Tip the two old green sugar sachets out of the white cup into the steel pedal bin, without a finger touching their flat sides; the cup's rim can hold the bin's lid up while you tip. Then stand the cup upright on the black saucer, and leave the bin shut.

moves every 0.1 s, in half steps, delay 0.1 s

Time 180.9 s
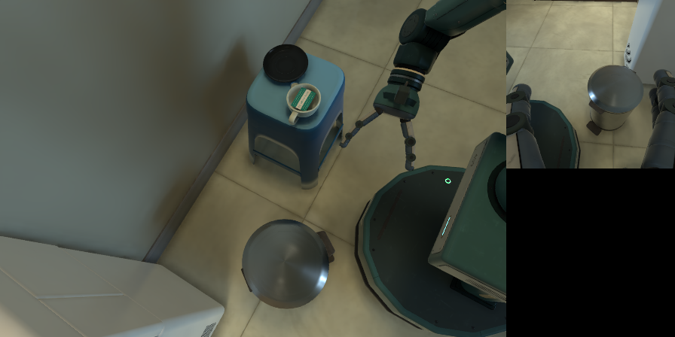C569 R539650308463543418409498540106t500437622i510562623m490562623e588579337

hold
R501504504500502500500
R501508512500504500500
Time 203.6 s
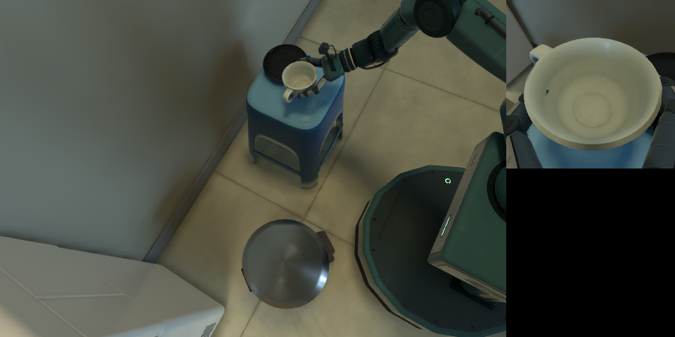C569 R506701389409541493495505600080t500454623i510550624m490547623e573627370

R466502591506528507500
R471508580506524507500
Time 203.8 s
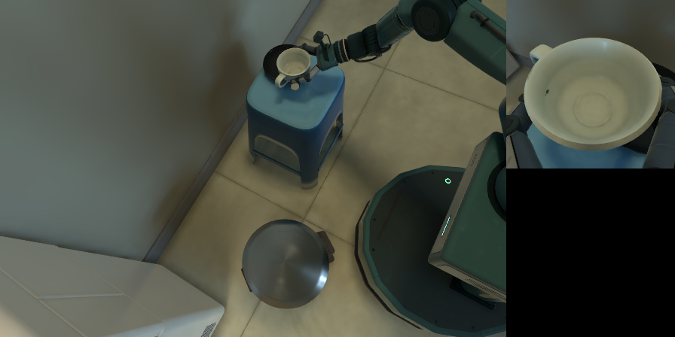C569 R501701402408539506508502600080t500454623i510550624m490547623e572633371

R480522557505518505500
R488532532502512501500
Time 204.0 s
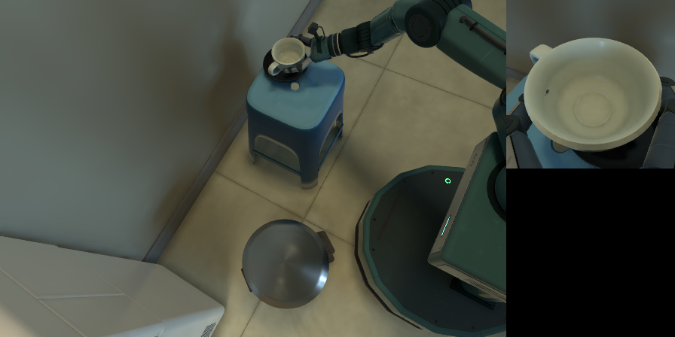C569 R498701409408537512513501599080t500454623i510550624m490547623e571636371

R495530512
R498522501
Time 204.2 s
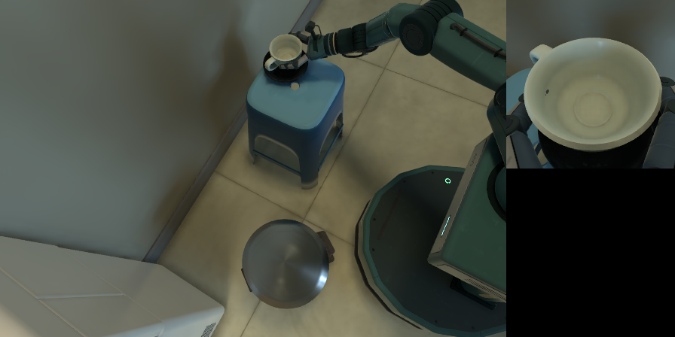C569 R497705413408536516518501598080t500454623i510550624m490547623e570642371

R501512498
hold
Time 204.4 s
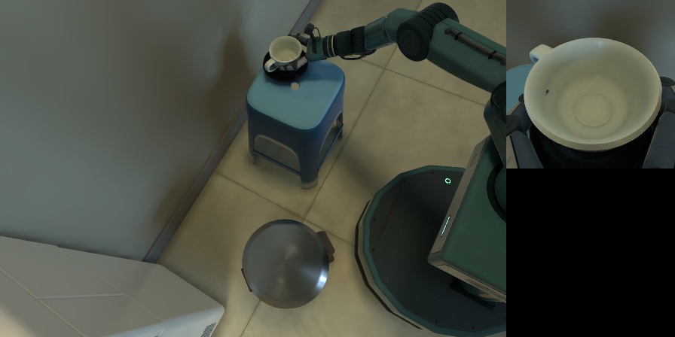C569 R497708414408536517518501598080t500454623i510550624m490547623e570645371

hold
hold
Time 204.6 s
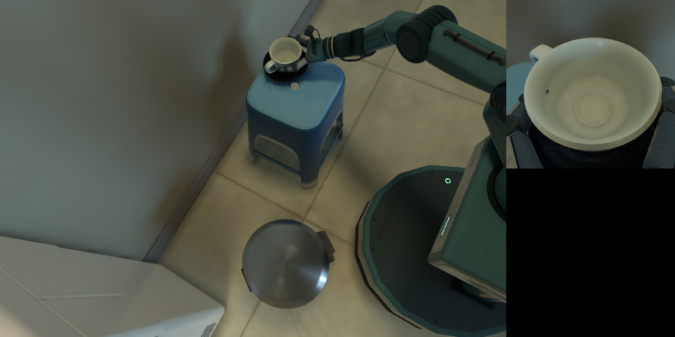C569 R497708414408536517519500598080t500454623i510550624m490547623e570646370

hold
hold
R499496498
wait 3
R499498498
R499504498
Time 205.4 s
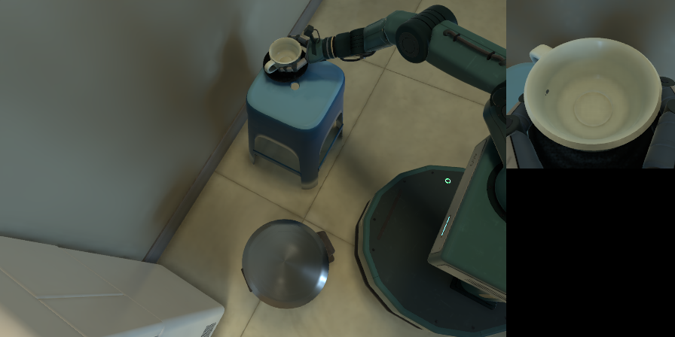C569 R497708413408536517519500598080t500454623i510550624m490547623e570646370

R499508498
R499508498
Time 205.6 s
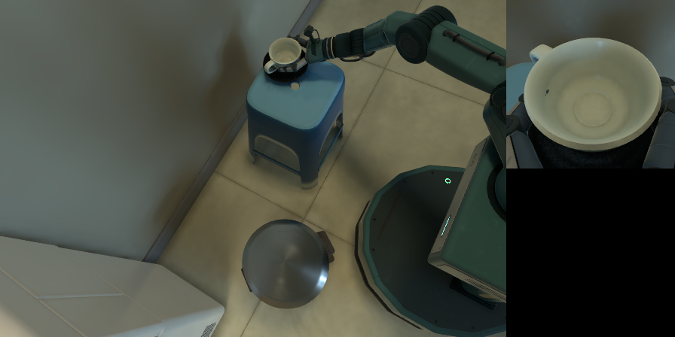C569 R497709414408536517519500598080t500454623i510550624m490547623e570647370

R499508496
R501508498
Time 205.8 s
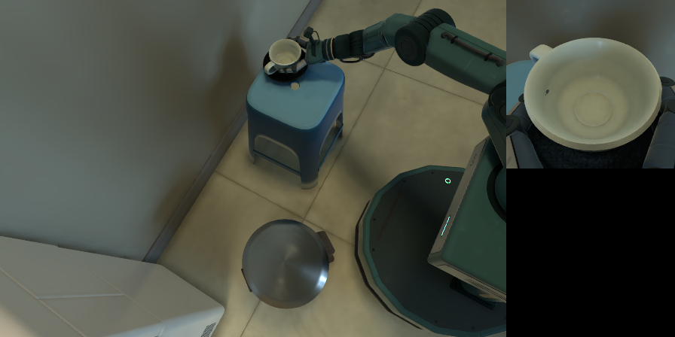C569 R496710413408536517519500598080t500454623i510550624m490547623e570648370

R501510498
R501510498
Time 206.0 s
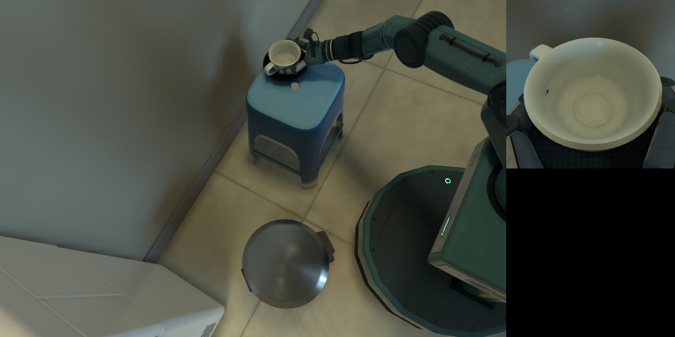C569 R496711413408536517519500598080t500454623i510550624m490547623e570649370

R502496499
R502496499
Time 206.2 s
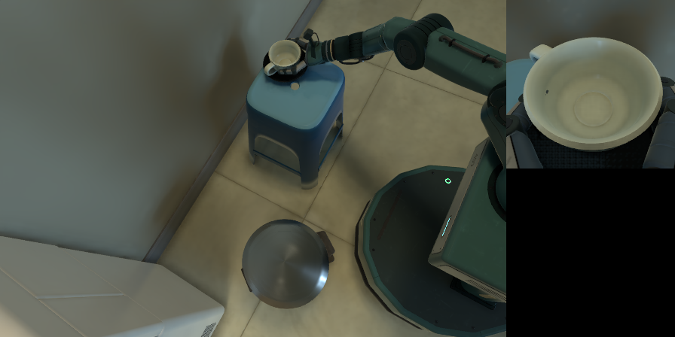C569 R496711413408535517518500598080t500454623i510550624m490547623e569650369

hold
hold
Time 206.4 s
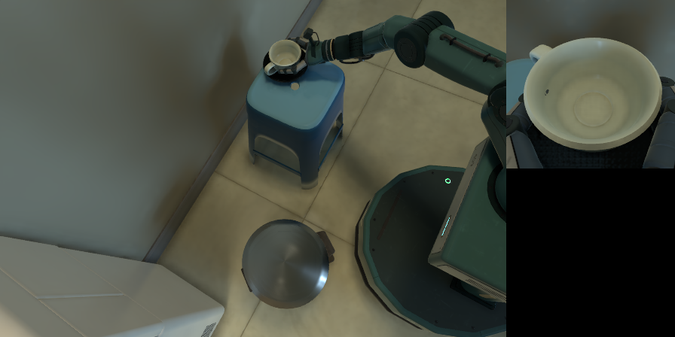C569 R496711413408536517519500598080t500454623i510550624m490547623e570649370

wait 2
Rt500514500i500490501m500487501
Rt500499500i500500501m500500501
Rt500499500i500501500m500501500
Rt500498500i500502500m500502500
Rt500497500i500503500m500503500
